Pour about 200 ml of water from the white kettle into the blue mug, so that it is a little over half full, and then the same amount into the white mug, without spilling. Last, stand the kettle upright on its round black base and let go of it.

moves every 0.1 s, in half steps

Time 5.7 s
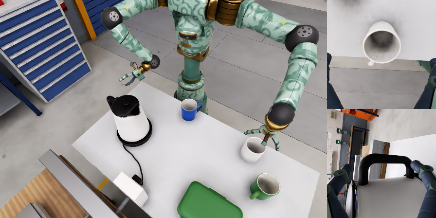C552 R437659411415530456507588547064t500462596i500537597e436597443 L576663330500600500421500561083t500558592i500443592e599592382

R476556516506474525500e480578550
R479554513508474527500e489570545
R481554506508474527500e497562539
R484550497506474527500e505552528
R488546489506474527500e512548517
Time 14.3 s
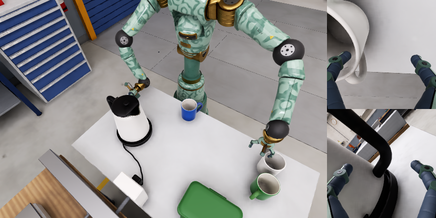C552 R430686404440500420441567545064t500462596i500537597e440628458 L582686330500600500421500561066t500538596i500462597e592602378

hold
hold
hold
hold
hold
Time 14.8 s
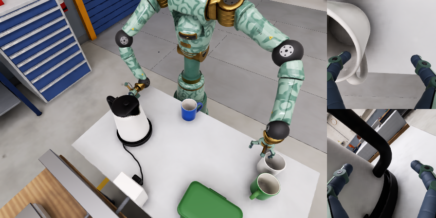C552 R430686404440500420441567545064t500462596i500537597e440628458 L582686329500600500421500561065t500538596i500462597e591602377

hold
hold
L503484501t500504500i500496500
L504470501t500514499i500484498
L504460501t500517496i500483496
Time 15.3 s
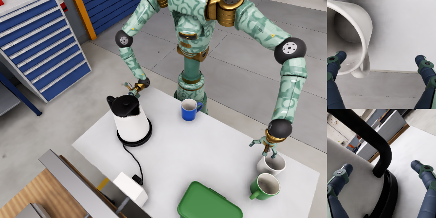C552 R430686404440500420441567545064t500462596i500537597e440628458 L583682329500600500421500561083t500547596i500453596e593600378

L506454498498498501500t500513496i500487496
L510462493494488502500
L515476489490478503500
L517488486487474506500
L517496486487472506500
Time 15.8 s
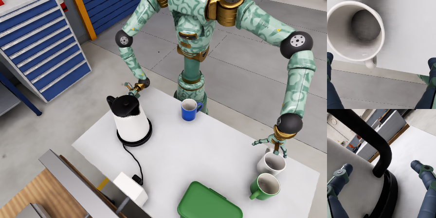C552 R430686404440500420441567545064t500462596i500537597e440628458 L586675325497600492412501547083t500556592i500444593e597597381

L517498486487472504500
L517498486487472504500
L517498486487474506500
L517498486487474506500
L513498490489476504500
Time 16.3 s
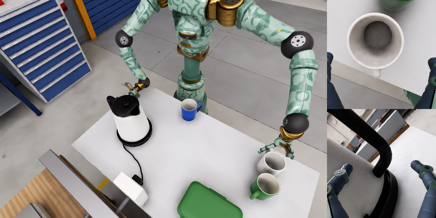C552 R430686404440500420441567545064t500462596i500537597e440628458 L591675320496598479403501523083t500556592i500444593e598598382

L510498493490480503500
L507498496492486502500
L506498498494492502500
L502498499498496501500
hold
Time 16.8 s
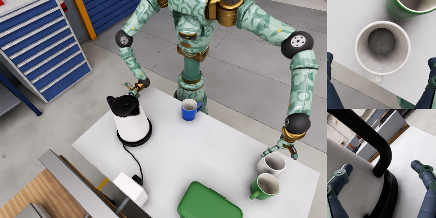C552 R430686404440500420441567545064t500462596i500537597e440628458 L593675318497597474401500513083t500556592i500444593e598598382

hold
hold
L499504504t500496502i500504502
L499514504t500490504i500514505
L499522503t500496502i500505502
